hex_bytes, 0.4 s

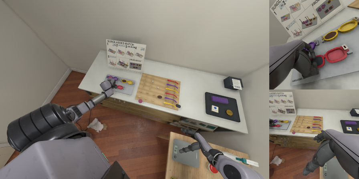R 268 583 -41, -57 82 -3, 44 34 83, 96, tips 15 -12 123, 26 105 124, 5 106 125, -16 106 122, -40 102 103. L -224 882 457, 0 100 -1, -6 -1 -100, 4, tips 16 -32 109, 22 -59 110, 5 -43 74, -11 -40 66, -27 -38 59. Base. Head 46 65. Camera 1727, 0 91 42, 100 0 0

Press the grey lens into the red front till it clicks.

80080080080080080000080080080080080080080080080080080080080080080080080C833800800800FEE8017CA7FB7FA7FF80A8008007F280380D7FF8047FF80C800800800800800
